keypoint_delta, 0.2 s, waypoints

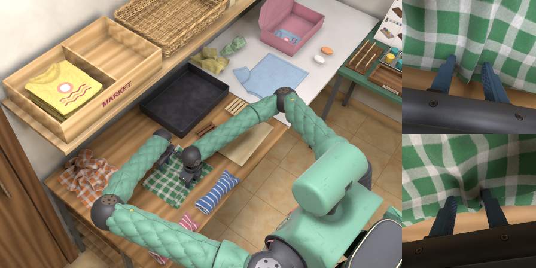R 13 1659 987, 0 100 0, 57 0 82, 39. L -114 1660 1076, 0 100 1, -57 1 -82, 39. Base. Camera 2474, 3 80 61, 100 -4 0

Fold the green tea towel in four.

R501503501503501505495501493 L501504500503499504495499493 B500500500
